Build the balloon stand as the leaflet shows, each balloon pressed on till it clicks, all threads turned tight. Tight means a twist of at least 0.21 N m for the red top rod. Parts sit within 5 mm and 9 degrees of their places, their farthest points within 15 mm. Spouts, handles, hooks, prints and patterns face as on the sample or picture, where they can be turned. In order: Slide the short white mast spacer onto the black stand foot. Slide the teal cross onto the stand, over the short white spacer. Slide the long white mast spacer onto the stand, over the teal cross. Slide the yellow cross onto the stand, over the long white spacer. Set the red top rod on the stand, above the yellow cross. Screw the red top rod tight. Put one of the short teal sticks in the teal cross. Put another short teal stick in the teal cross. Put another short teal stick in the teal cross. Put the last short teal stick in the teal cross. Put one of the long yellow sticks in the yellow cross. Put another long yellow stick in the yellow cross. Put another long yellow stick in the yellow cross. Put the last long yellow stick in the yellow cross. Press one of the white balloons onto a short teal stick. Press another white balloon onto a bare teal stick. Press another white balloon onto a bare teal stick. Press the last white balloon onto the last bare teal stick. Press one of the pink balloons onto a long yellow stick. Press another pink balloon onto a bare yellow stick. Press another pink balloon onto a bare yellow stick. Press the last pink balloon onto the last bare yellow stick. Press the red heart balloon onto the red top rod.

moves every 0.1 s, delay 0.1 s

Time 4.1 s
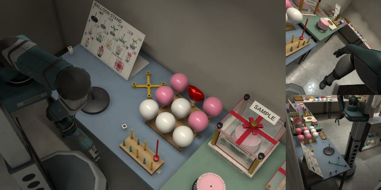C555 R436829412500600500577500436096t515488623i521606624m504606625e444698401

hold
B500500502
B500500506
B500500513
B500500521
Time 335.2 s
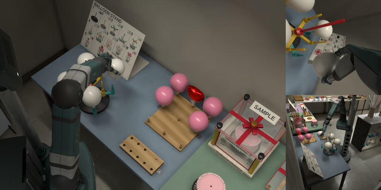C555 R458827527552582525456501590080t515500625i521596625m504594625e432732418

R493521504
R497516501
R499509500
hold
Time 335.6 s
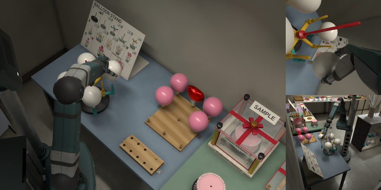C555 R455835528551582526454500589082t516498625i521596625m504595625e432735422

hold
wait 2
R498501498
R497503497
R497503497
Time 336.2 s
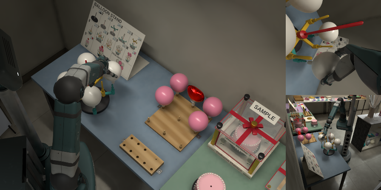C555 R454835528551582527454500589086t515496624i521597625m504596625e432735422

R497503498
Rt500516501i500490501m499496500
R499500499499500500500
hold
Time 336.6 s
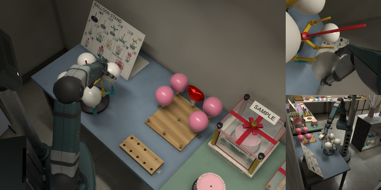C555 R453836527551582526454500589088t515494624i522599625m503597625e432735422

R500500500500500500500
R500500500
hold
R500500501
R500502502
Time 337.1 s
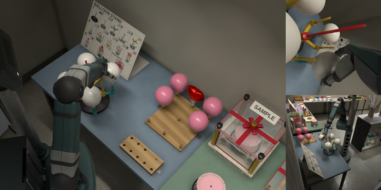C555 R453836527551582526454500589089t515495624i522599624m503597625e432735422

R500504501
R500505500
R500505500
R500505500
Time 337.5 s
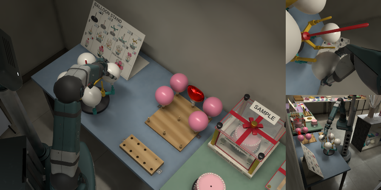C555 R453838528551582526454500589089t515495624i522600624m503597625e432736423

R500506500
R500506500
R500504500
R500502499
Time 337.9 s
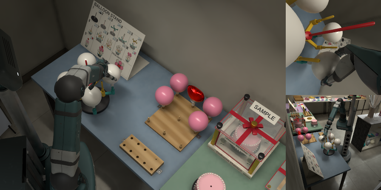C555 R454840528551582526454500589089t515495624i522599624m503597625e432737425

hold
hold
R500503500
R500506500t501526501i499482502m501492500
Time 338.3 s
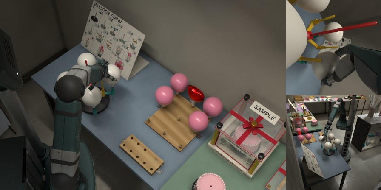C555 R454841528551582526454500589089t515495624i522600624m503597625e432737425

R500507500t502538499i499474502m501487500
R500506500t502540499i499472502
R500507499t503540498i499472501m501486500
R500510500
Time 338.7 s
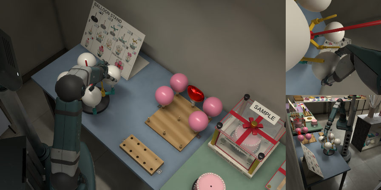C555 R454843528551582527454500589087t513495624i521599625m503597625e432738426

R500513500
R500515499t507540499
R500517498t506540498
R500518499
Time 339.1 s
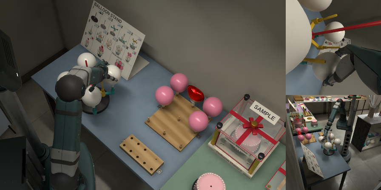C555 R453844528551581528454499589087t509496623i520599625m503597625e432739427

R500518499
hold
R501517498
hold
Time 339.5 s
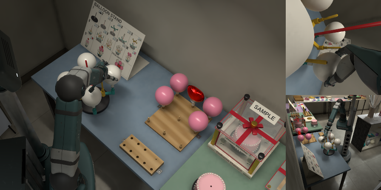C555 R453844528551581529454498589087t504497623i520600624m502599625e432739427

R502516498t508530501i500479502m502489500
R502511498t503510501i500493501m501496500
R502506498t501499500i500501500m500501500
R502501499t501496500i500502500m500502500
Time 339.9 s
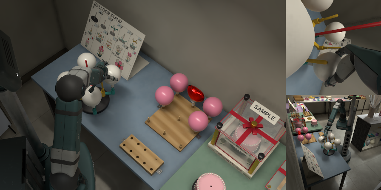C555 R453844528551582528454499589090t503497623i519602624m502601625e432739427

R501496499t501494500i500503501m500503501
R501490500t507492500i501505500m502506501
R500487500t508495500i501503500m502504500
R500483499t508497500i501500500
